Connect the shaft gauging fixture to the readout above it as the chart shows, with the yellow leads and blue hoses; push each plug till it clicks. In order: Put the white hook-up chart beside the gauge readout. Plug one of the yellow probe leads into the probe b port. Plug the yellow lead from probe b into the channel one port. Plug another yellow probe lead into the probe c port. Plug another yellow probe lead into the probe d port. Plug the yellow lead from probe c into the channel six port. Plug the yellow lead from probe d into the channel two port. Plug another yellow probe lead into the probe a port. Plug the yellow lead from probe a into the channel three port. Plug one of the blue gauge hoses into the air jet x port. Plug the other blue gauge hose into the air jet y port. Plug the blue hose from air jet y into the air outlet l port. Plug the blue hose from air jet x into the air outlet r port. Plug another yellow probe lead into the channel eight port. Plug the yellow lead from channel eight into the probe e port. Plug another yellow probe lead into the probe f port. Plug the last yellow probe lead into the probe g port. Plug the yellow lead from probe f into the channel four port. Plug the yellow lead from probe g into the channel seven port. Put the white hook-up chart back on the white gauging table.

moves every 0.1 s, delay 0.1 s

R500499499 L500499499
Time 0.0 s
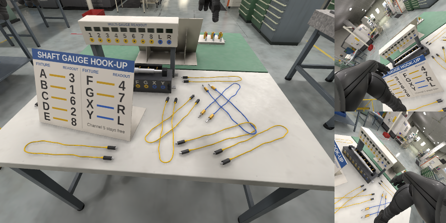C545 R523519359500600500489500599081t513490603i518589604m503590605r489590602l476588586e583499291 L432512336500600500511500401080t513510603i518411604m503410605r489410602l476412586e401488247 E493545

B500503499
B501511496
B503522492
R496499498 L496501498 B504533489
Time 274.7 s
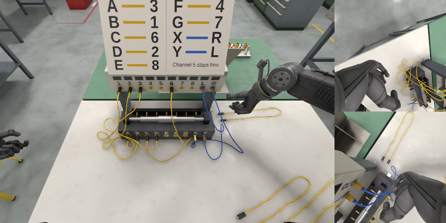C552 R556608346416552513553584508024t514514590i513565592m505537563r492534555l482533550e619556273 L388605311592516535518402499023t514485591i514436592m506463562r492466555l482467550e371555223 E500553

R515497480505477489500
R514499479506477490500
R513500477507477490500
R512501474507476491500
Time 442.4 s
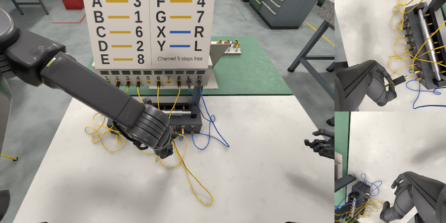C552 R608605310408516536518598501023t514515590i514564592m506537563r492534555l482533550e626533233 L504608311568559543555420523000t514471591i516457592m505462553r491464547l482465543e426528311 E500553

hold
hold
hold
hold
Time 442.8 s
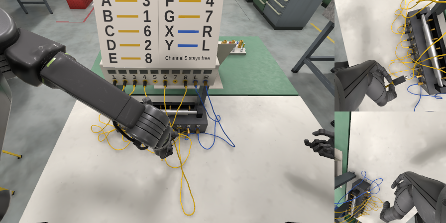C552 R608605310408516536517598501023t514515590i514564592m506537563r492534555l482533550e625533233 L504608311568559543556420523000t514471591i516457592m505462553r491464547l482465543e426528311 E500553

hold
hold
hold
hold
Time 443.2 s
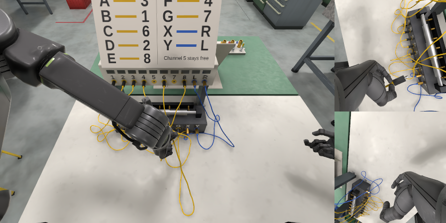C552 R608605310408516536517598501023t514515590i514564592m506537563r492534555l482533550e626533233 L503608311568559543555420523000t514471591i516457592m505462553r491464547l482465543e426528311 E500553

hold
L502500503503501498500
L503501508506502495500
L505503520510504492500
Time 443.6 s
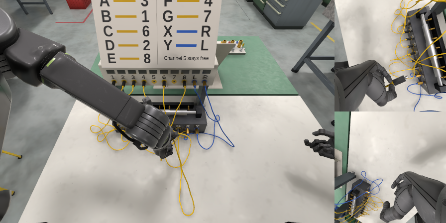C552 R608605310408516536517598501023t514515590i514564592m506537563r492534555l482533550e625533233 L504608311569558543555419522000t514471591i516457592m505462553r491464547l482465543e425529311 E500553

L508505532512505490500
L509507546513506490500t502491496i502507496e490516500
L509509556512506490500t502490495i502509495e490516500
L506509563510506491500t502489494i502510494e492513500
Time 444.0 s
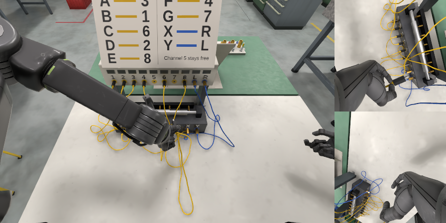C552 R608605310408516536517598501023t514515590i514564592m506537563r492534555l482533550e626533233 L507609322576546546547412509000t514470591i516457592m505462553r491464547l482465543e423533311 E500553

L504508565507505491500t502487493i502511493e497510501
L502508567505504493500t503486492i503512491
L500507566504503494500t503485491i503513490
L500506562
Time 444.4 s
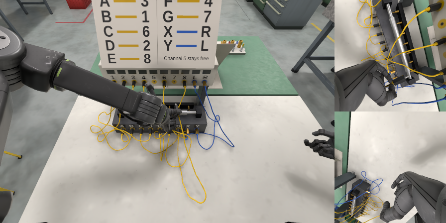C552 R608606310408516536517598501023t514515590i514564592m506537563r492534555l482533550e626533233 L510612342582536544540408500000t514470591i516457592m505462553r491464547l482465543e423537312 E500553

L499504555i503513491e515507505
L499503549e514511505
L499503543e510515504
L498501530e506515503
